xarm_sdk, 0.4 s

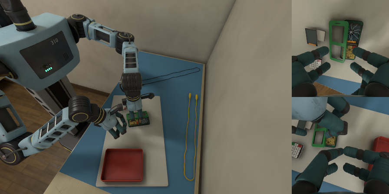R 518 -71 74, 42 41 -81, 69 -72 0, 0, tips 1 0 132, 19 12 105, -19 13 105, -19 -13 105. L 526 14 61, -1 5 -100, 64 -77 -5, 41, tips 18 29 116, 19 -28 118, -19 -28 117, -19 29 118. Base. Camera 715 -296 614, -26 59 -77, 90 43 3
right.set_servo_cartesian([517.9, -71.1, 73.6, -179.8, -35.9, 43.8])
right.set_gripper_position(0)
right.move_thumb(1.2, 0.2, 132.3)
right.move_index(18.6, 12.5, 105.3)
right.move_middle(-18.6, 12.7, 105.3)
right.move_ring(-18.6, -12.8, 105.4)
left.set_servo_cartesian([525.9, 13.9, 61.0, -177.4, -1.6, 39.8])
left.set_gripper_position(314)
left.move_thumb(18.4, 29.0, 116.0)
left.move_index(18.6, -28.4, 117.6)
left.move_middle(-18.6, -28.1, 117.3)
left.move_ring(-18.6, 28.5, 117.6)
base.move(0.0, 0.0, 0.0)

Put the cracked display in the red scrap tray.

right.set_servo_cartesian([518.0, -71.1, 73.5, -179.7, -35.9, 43.8])
right.move_thumb(0.9, 0.3, 132.2)
right.move_index(18.6, 12.3, 105.2)
right.move_middle(-18.6, 12.6, 105.8)
right.move_ring(-18.6, -12.9, 105.8)
left.set_servo_cartesian([529.7, 20.5, 53.6, -182.3, -0.9, 38.9])
left.set_gripper_position(361)
left.move_thumb(18.6, 31.9, 115.5)
left.move_index(18.6, -31.1, 116.4)
left.move_middle(-18.6, -31.3, 116.2)
left.move_ring(-18.6, 31.2, 116.5)
